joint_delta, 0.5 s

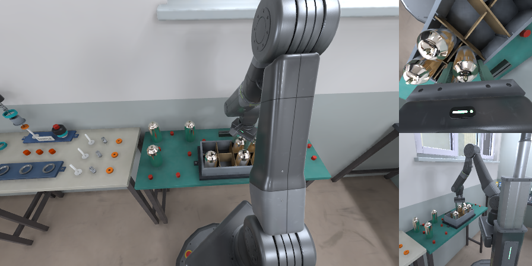R joints -55 41 102 0 37 48, 352 310 103, -1 0 -100, -13 99 0, 55. Torso joints 487. Base. Camera -118 62 745, 43 50 -75, 76 -65 0

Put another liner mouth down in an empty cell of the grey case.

R499493499500507501519 B500500500
